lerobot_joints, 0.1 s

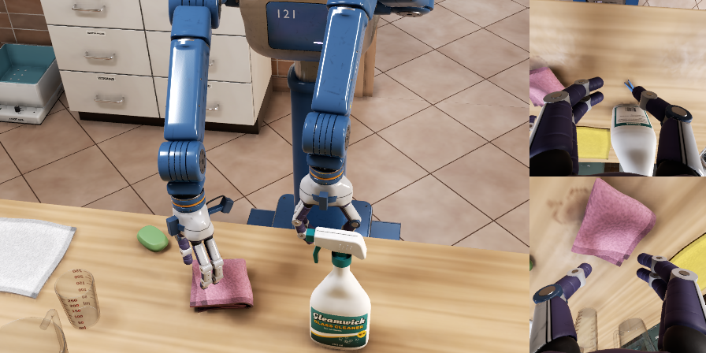R joints 116 -11 58 9 -47 -41, 709 -116 84, 15 6 -99, 69 71 15, 64, tips 0 -46 146, 12 35 147, -12 35 147. L joints 130 -16 75 12 -53 -85, 624 110 126, 0 0 -100, 0 100 0, 40, tips 0 30 145, 12 -28 147, -12 -28 147. Torso joints 778. Camera 1586 227 1113, -73 -17 -66, -19 98 -5
{"right_j1.pos": 116.3, "right_j2.pos": -10.6, "right_j3.pos": 58.5, "right_j4.pos": 8.9, "right_j5.pos": -47.2, "right_j6.pos": -41.0, "right_grip.pos": 51, "right_thumb_x.pos": 0.0, "right_thumb_y.pos": -46.3, "right_thumb_z.pos": 145.9, "right_index_x.pos": 11.5, "right_index_y.pos": 35.3, "right_index_z.pos": 146.9, "right_middle_x.pos": -11.5, "right_middle_y.pos": 35.2, "right_middle_z.pos": 146.9, "left_j1.pos": 129.8, "left_j2.pos": -15.6, "left_j3.pos": 75.5, "left_j4.pos": 11.9, "left_j5.pos": -52.8, "left_j6.pos": -85.2, "left_grip.pos": 32, "left_thumb_x.pos": 0.0, "left_thumb_y.pos": 29.5, "left_thumb_z.pos": 145.3, "left_index_x.pos": 11.5, "left_index_y.pos": -27.9, "left_index_z.pos": 146.6, "left_middle_x.pos": -11.5, "left_middle_y.pos": -28.1, "left_middle_z.pos": 146.5, "t1.pos": 777.5}

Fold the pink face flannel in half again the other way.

{"right_j1.pos": 116.1, "right_j2.pos": -10.1, "right_j3.pos": 58.6, "right_j4.pos": 10.4, "right_j5.pos": -45.9, "right_j6.pos": -50.8, "right_grip.pos": 37, "right_thumb_x.pos": 0.0, "right_thumb_y.pos": -37.3, "right_thumb_z.pos": 145.9, "right_index_x.pos": 11.5, "right_index_y.pos": 23.3, "right_index_z.pos": 146.9, "right_middle_x.pos": -11.5, "right_middle_y.pos": 23.2, "right_middle_z.pos": 146.9, "left_j1.pos": 129.7, "left_j2.pos": -15.6, "left_j3.pos": 75.4, "left_j4.pos": 11.9, "left_j5.pos": -52.8, "left_j6.pos": -85.2, "left_grip.pos": 32, "left_thumb_x.pos": 0.0, "left_thumb_y.pos": 29.3, "left_thumb_z.pos": 145.3, "left_index_x.pos": 11.5, "left_index_y.pos": -27.7, "left_index_z.pos": 146.5, "left_middle_x.pos": -11.5, "left_middle_y.pos": -28.1, "left_middle_z.pos": 147.3, "t1.pos": 777.5}
